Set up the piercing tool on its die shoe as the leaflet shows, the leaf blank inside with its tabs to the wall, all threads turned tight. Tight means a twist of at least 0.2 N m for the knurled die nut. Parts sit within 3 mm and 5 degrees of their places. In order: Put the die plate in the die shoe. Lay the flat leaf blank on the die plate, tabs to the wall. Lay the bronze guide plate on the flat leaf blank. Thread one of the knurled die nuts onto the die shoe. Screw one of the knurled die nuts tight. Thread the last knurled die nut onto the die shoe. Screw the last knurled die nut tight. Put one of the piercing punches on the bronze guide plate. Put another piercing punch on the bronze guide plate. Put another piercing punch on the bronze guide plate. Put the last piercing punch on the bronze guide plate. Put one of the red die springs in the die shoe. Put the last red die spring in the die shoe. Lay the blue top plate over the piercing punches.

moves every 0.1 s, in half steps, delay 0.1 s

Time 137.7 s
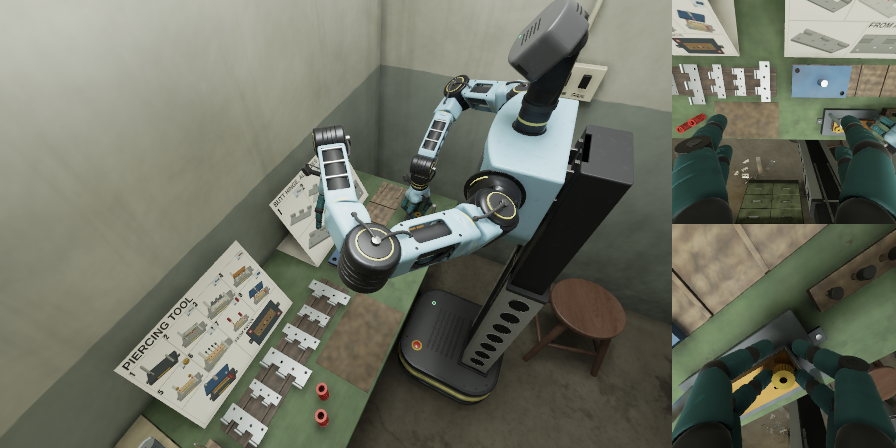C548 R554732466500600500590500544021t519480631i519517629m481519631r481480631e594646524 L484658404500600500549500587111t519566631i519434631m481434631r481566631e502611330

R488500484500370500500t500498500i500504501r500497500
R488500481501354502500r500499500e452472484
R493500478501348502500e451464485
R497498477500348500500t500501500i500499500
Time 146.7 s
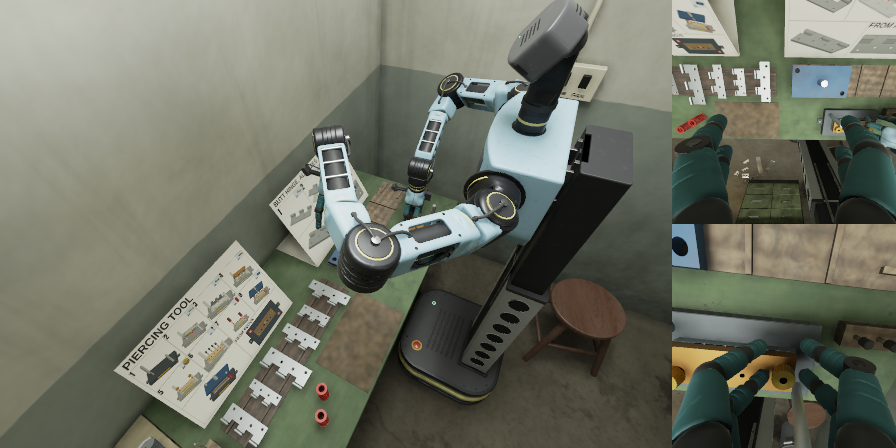C548 R552732464500600500529500596033t519475631i519525631m481524631r481476631e586642522 L484659404500600500549500587111t519566631i519434631m481434631r481566631e502611330

R507498477498348501500i500499500
R514498479498348501500
R517500482500356500500t500505500i500495500m500494500r500506500
R514500489500396500500t500511500i500489500m500488500r500512500
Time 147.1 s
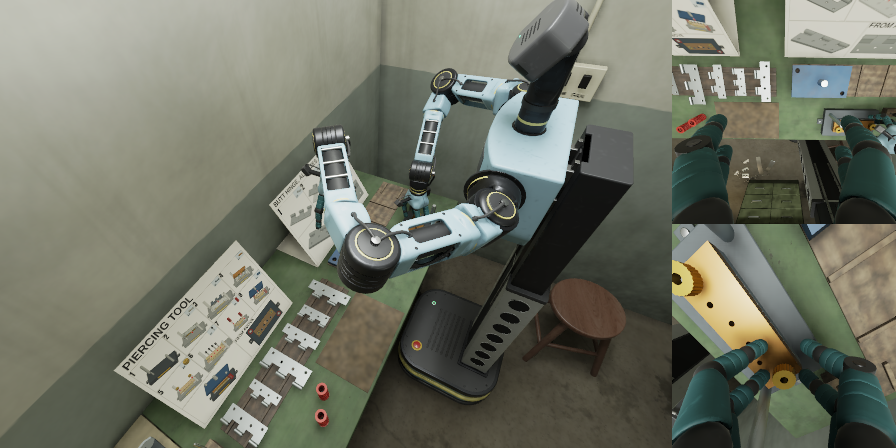C548 R552732460500600500445500583032t519476631i519524631m481524631r481476631e579636518 L484659404500600500549500587111t519566631i519434631m481434631r481566631e502610330

R506500495500450500500t500511500i500489500m500488500r500512500
R498500504500526500500t500502500i500497499m500496499r500503499
R491500512500590500500t500506496i500486493m500482492r500518492e519518511
R489500516500632500500t500516490i500473483m500467480r500533480e529530515
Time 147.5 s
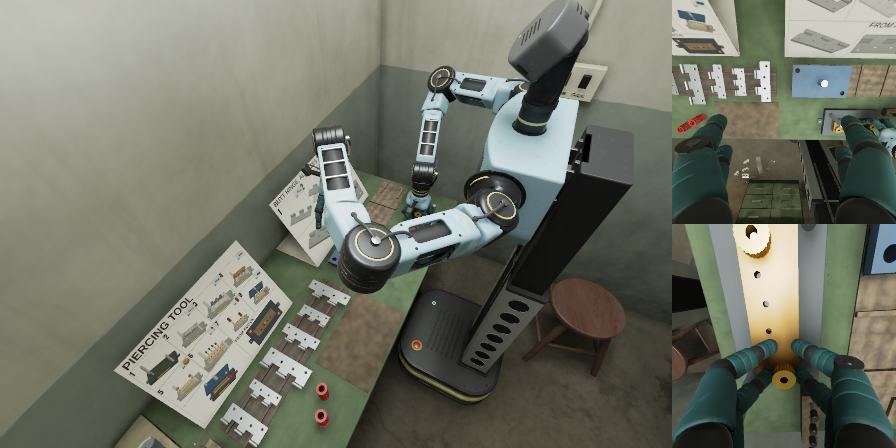C548 R553732458500600500417500556012t519486631i519515631m481519632r481481632e577634517 L484659404500600500549500587111t519566631i519434631m481434631r481566631e502610330

R490500520500648500500t500524484i500464473m500458469r500543469e535530519
R495500524500652500500t500518489i500474481r500542470e540532520
R501498524500652500500t500511495i500483490m500465478r500536478e543528520
R505498524500652500500t500504498i500492496m500473485r500528485
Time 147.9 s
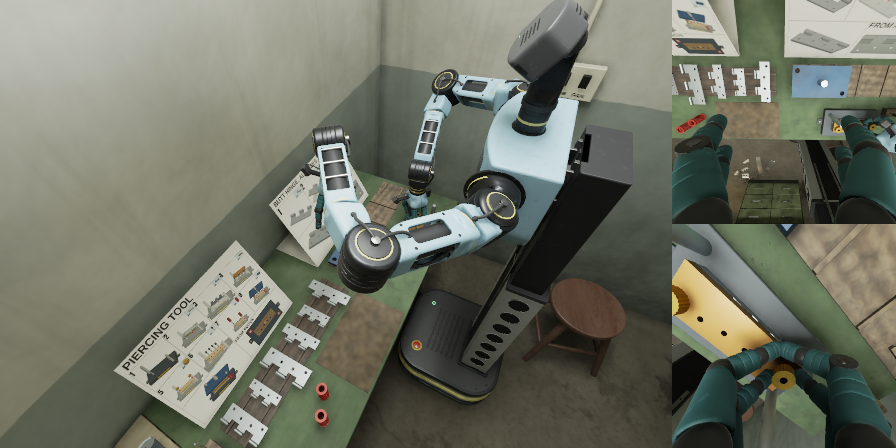C548 R551732461500600500481501598000t519493626i519502624m481517631r481482631e582639520 L484659404500600500549500587111t519566631i519434631m481434631r481566631e502611330

R510498523502652499500t500498500i500501500m500481491r500520491
R515498519502652499500t500492502i500510503m500491496r500510496
R518498517502646499500t500490504i500514505m500496498r500505498
R514498512500604500500t500490504i500514505m500498499r500503499
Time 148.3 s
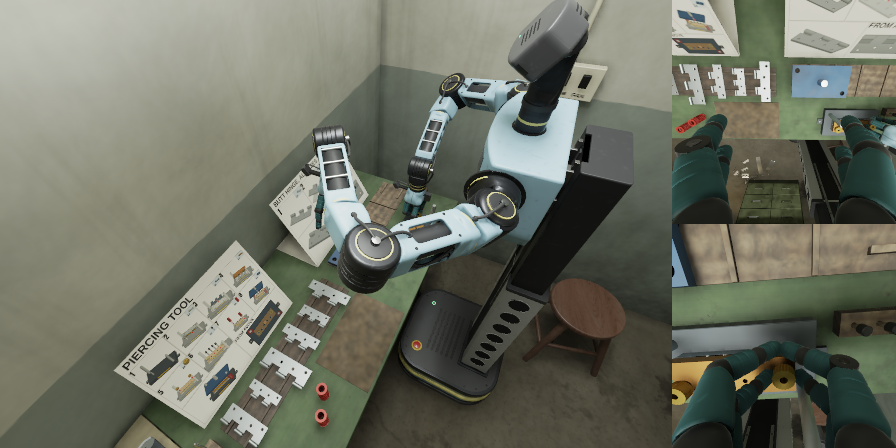C548 R552732465500600499563500577000t519489627i519505625m481518631r481482631e590644523 L484659404500600500549500587111t519566631i519434631m481434631r481566631e502611330

R509498506500548500500t500492503i500513504m500502500r500499500
R498500497500472500500t500493501i500511503m500504500r500496500e486490498
R490500490500410500500m500505501r500496500
R486500485500370500500m500504500
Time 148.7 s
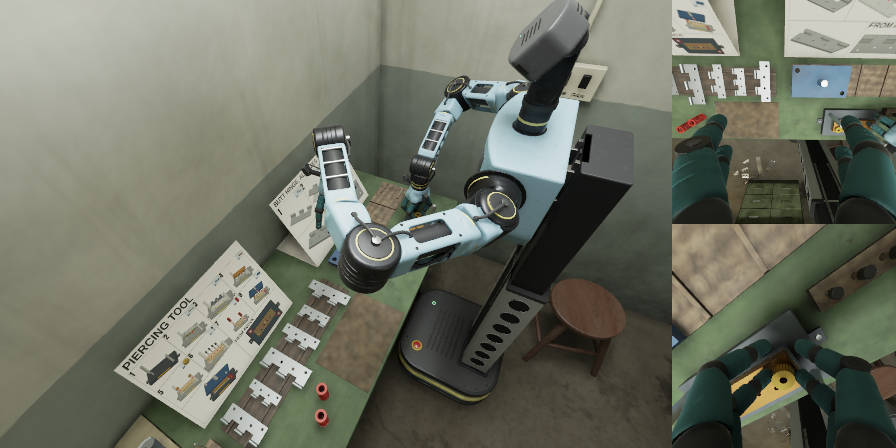C548 R554732466500600499588500548026t519478631i519520630m481520631r481479631e594646524 L484658404500600500549500587111t519566631i519434631m481434631r481566631e502611330

R488498481501354502500m500502500
R494498479500348503500e454470482
R499498476498348501500t500501500i500499500e453466481
R505498476500348500500i500499500e455466481
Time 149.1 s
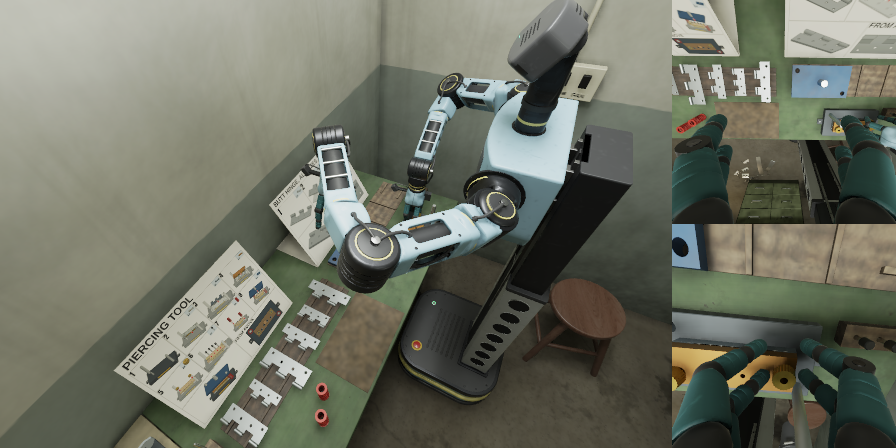C548 R551732464500600500529500596033t519475631i519524631m481524631r481476631e586642522 L484659404500600500549500587111t519566631i519434631m481434631r481566631e502611330

R507500477500348500500e454462480
R513500480500348500500
R515500483500358500500
R513498490500398500500
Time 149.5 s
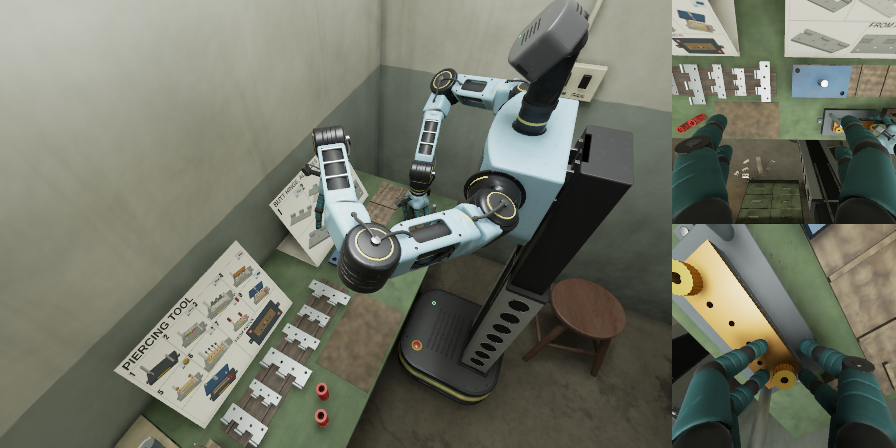C548 R552732460500600500445500583031t519476631i519523631m481524631r481476631e579636518 L484659404500600500549500587111t519566631i519434631m481434631r481566631e502611330

R509498496
hold
hold
R503500500500498500500
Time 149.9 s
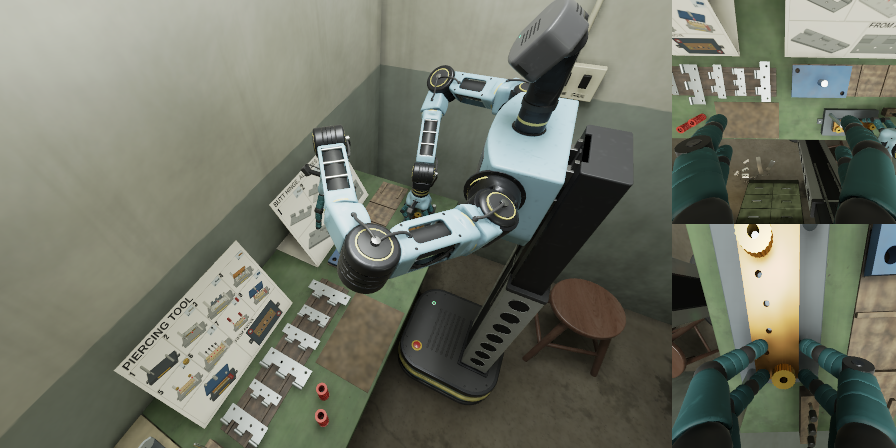C548 R553732458500600500414500551031t519476631i519523631m481524631r481476631e576633517 L484659404500600500549500587111t519566631i519434631m481434631r481566631e502611330

hold
hold
hold
R503500498t500511500i500488500m500488500r500512500
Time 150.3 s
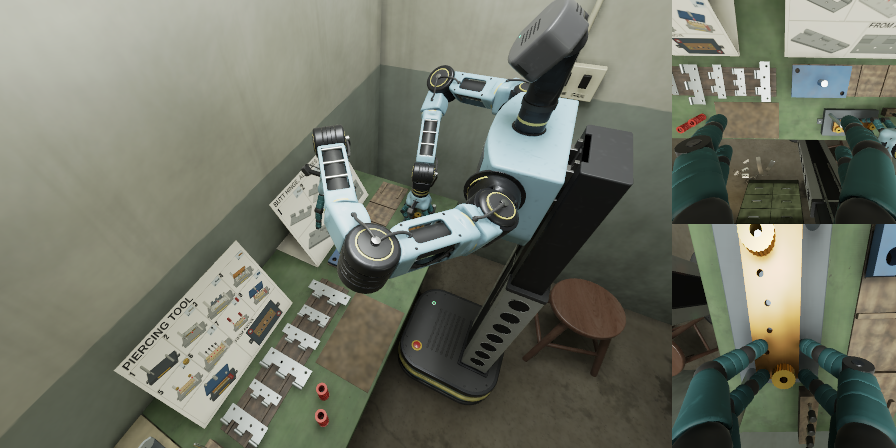C548 R553732458500600500414500550031t519476631i519523631m481524631r481476631e576633516 L484659404500600500549500587111t519566631i519434631m481434631r481566631e502611330

R502500499500508500500
R497500502500548500500t500511500i500489500m500489500r500512500
R492500509500594500500t500503498i500492496m500490496r500510496
R489500516500630500500t500510493i500480488m500474486r500526486
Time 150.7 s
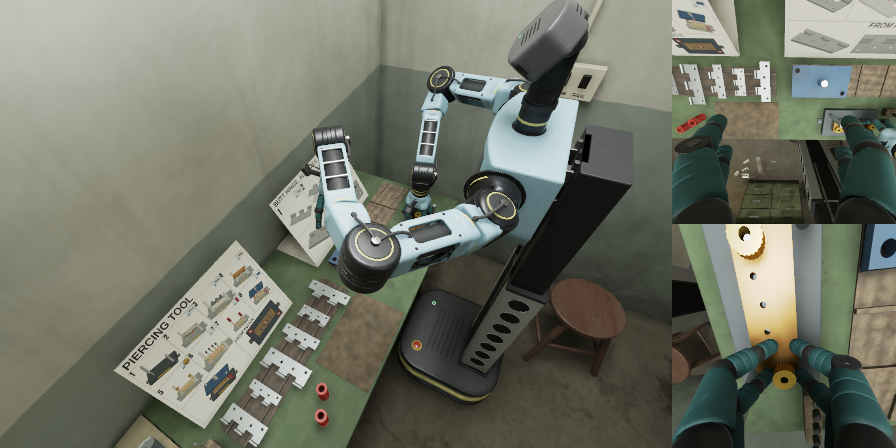C548 R553732458500600500421500562009t519487631i519512631m481519633r481482633e576633517 L484659404500600500549500587111t519566631i519434631m481434631r481566631e502611330

R490500520500648500500t500519487i500469476m500461473r500539473
R495500524500652500500t500520487i500470477m500458470r500541470e541530521
R501500524500654500500t500515491i500478484m500461473r500538473e543528520
R505498524500652500500t500508496i500487492m500468482r500531482e545526519
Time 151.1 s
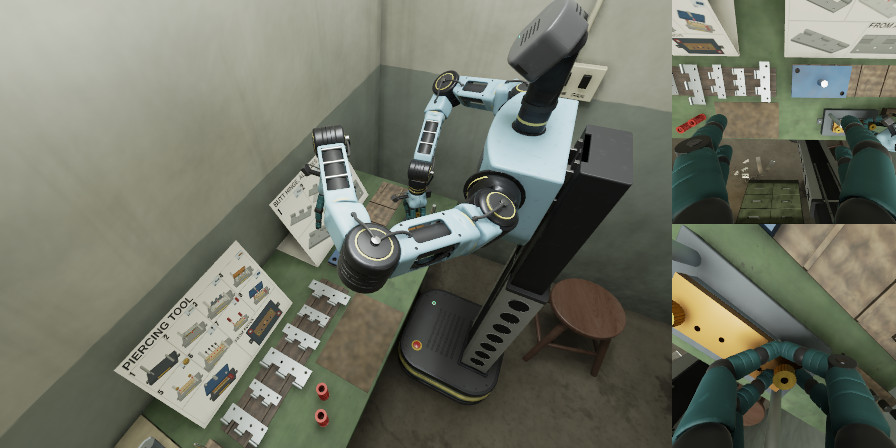C548 R551732462501600499492501600000t519492626i519502624m481517631r481483631e582639520 L484659404500600500549500587111t519566631i519434631m481434631r481566631e502611330

R510498523500654500500t500501499i500496497m500476489r500523488e546526518
R516498521502652499500t500495502i500505501m500486494r500514494
R518498517502644499500t500492502i500509503m500491496r500509496
R514498509502602499500t500491503i500512504m500494497r500506497
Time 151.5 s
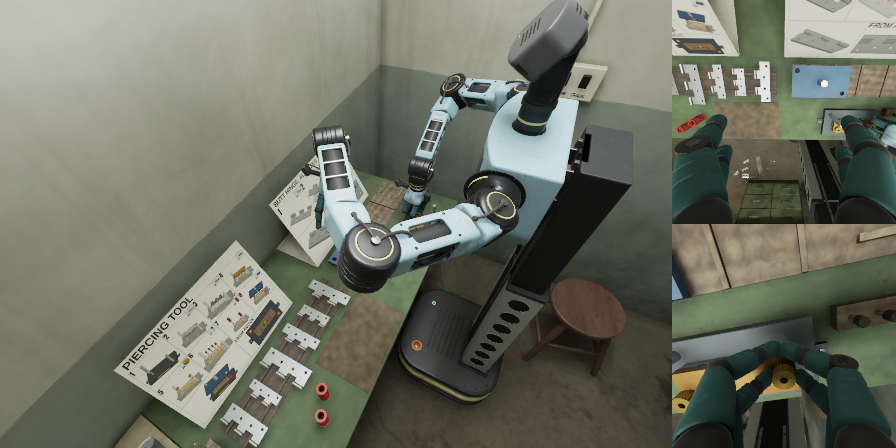C548 R553732465500600499572500570000t519489627i519504625m481518631r481482631e590644523 L484659404500600500549500587111t519566631i519434631m481434631r481566631e502611329

R508498504501548502500t500490503i500515505m500500499r500500499
R498498497501472502500t500490503i500516504m500505500r500496500
R490498490500410500500r500496501
R488498484500370500500m500505501r500496501e456472488
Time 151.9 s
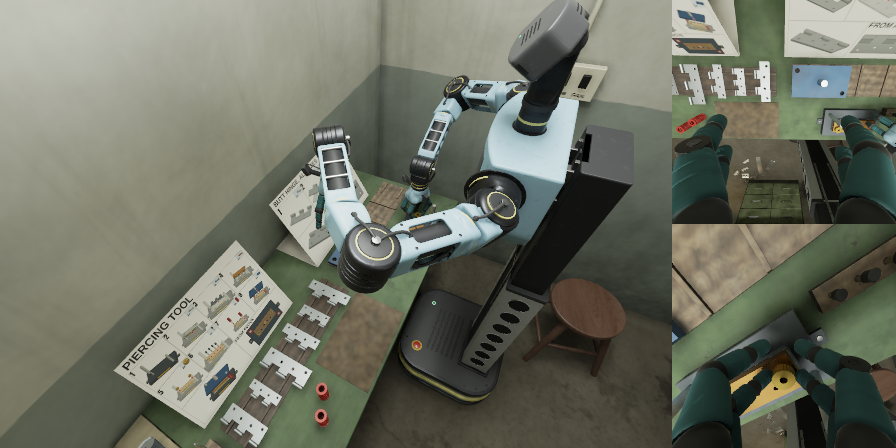C548 R553732466500600500585500553027t519477631i519520630m481521631r481479631e593646524 L484658404500600500549500587111t519566631i519434631m481434631r481566631e502610330

R488500481500354500500t500499500i500502501m500502501r500498500e451468485
R493500478498350501500e452468484
R497500477500348500500t500501500e453470481
R505498476500348500500i500499500e455468481
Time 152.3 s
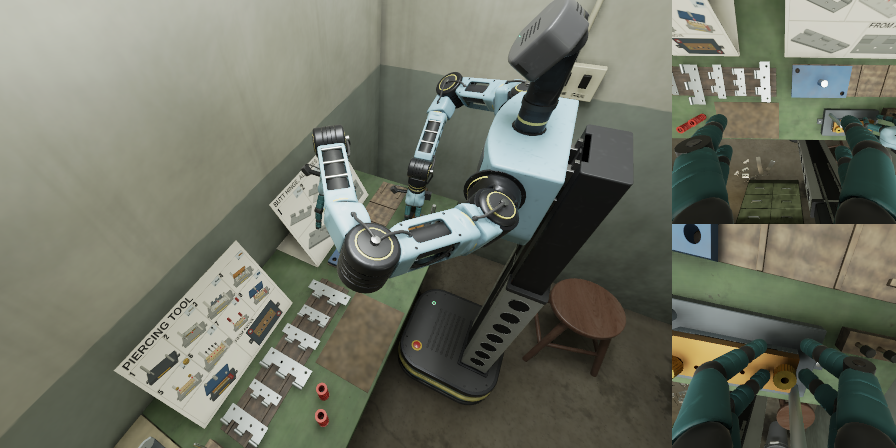C548 R551732463500600500518500598033t519475631i519524631m481524631r481477631e586641521 L484659404500600500549500587111t519566631i519434631m481434631r481566631e502610330

R509498478498348501500t500501500e459468479
R513498480498348501500e463464481
R515498483498358501500t500506500i500494500m500493500r500506500e465464481
R514500489500396500500t500512500i500488500m500487500r500512500
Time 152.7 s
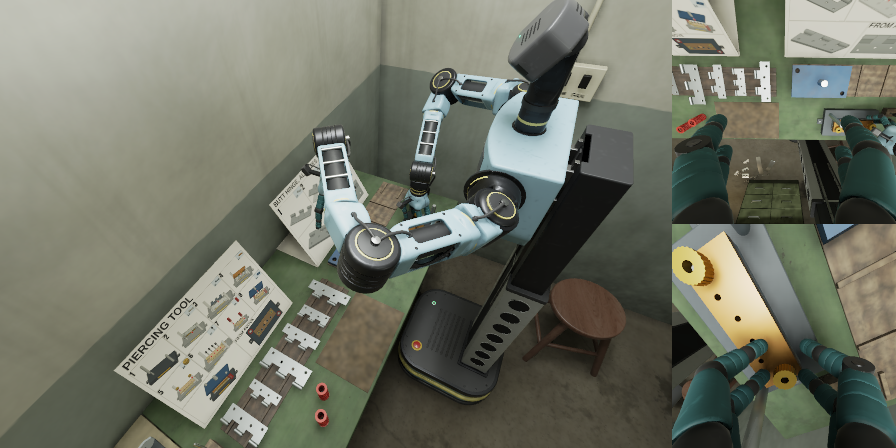C548 R552732459500600499436500577031t519476631i519524631m481524632r481477631e579636518 L484658404500600500549500587111t519566631i519434631m481434631r481566631e502610330

R509500496500450500500t500512500i500488500r500512500
R500500503500526500500t500503498i500495498m500494497r500505498
R492500509500590500500t500508495i500485492m500479490r500519491
R489502516500632500500t500516489i500473482m500465478r500533480
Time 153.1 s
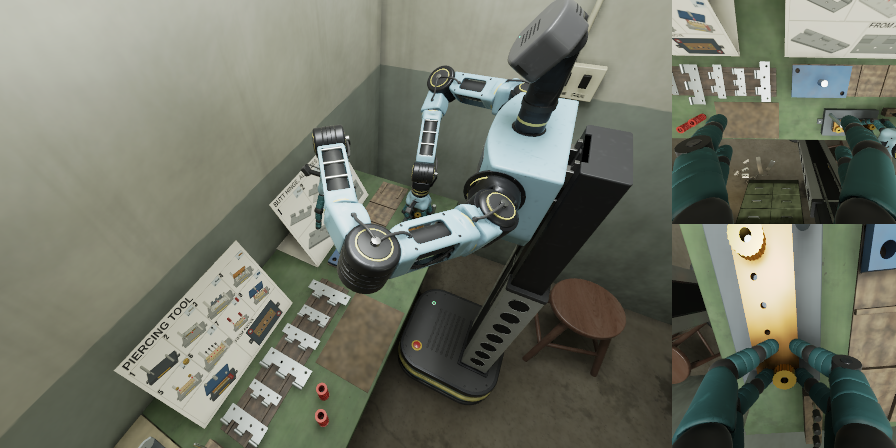C548 R553732458500600500421500561010t519487630i519513630m481519632r481481632e576633517 L484659404500600500549500587111t519566631i519434631m481434631r481566631e502611330

R490500520500648500500t500522486i500466475m500457470r500541471
R495498524500652500500t500517489i500475480m500457469r500541471
R501498524500654500500t500510494i500483488m500463477r500535478e542528518
R505498524500654500500t500504497i500491494m500471484r500527485
